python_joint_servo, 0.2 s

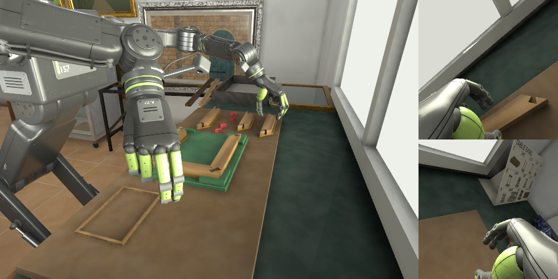R joints 110 47 -119 96 -115 83 -74, 553 -333 129, 0 0 -100, 58 -82 0, 43, tips 15 17 124, 24 76 125, 6 76 125, -10 41 66, -21 39 60. L joints 84 39 -91 71 64 -53 40, 661 248 67, 0 0 -100, -100 2 0, 43, tips 15 -18 124, 23 -76 125, 6 -76 125, -10 -40 66, -22 -39 59. Torso joints 386. Base. Camera 728 -652 368, -28 87 -41, 95 31 0
right.servo_j([1.926, 0.821, -2.071, 1.676, -1.999, 1.457, -1.294])
right.gripper.move(0.043)
right.move_thumb(0.015, 0.017, 0.124)
right.move_index(0.024, 0.076, 0.125)
right.move_middle(0.006, 0.076, 0.125)
right.move_ring(-0.010, 0.041, 0.066)
right.move_little(-0.021, 0.039, 0.060)
left.servo_j([1.459, 0.684, -1.580, 1.243, 1.121, -0.930, 0.692])
left.gripper.move(0.043)
left.move_thumb(0.015, -0.018, 0.124)
left.move_index(0.023, -0.076, 0.125)
left.move_middle(0.006, -0.076, 0.125)
left.move_ring(-0.010, -0.040, 0.066)
left.move_little(-0.022, -0.039, 0.059)
torso.move(0.386)
base.move(0.000, 0.000, 0.000)

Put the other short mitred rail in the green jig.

right.servo_j([1.926, 0.820, -2.070, 1.676, -1.998, 1.457, -1.295])
right.move_index(0.024, 0.077, 0.125)
left.servo_j([1.435, 0.675, -1.580, 1.224, 1.108, -0.908, 0.694])
left.move_thumb(0.015, -0.017, 0.124)
left.move_index(0.023, -0.075, 0.125)
left.move_middle(0.006, -0.075, 0.125)
left.move_ring(-0.010, -0.040, 0.065)
left.move_little(-0.021, -0.039, 0.059)
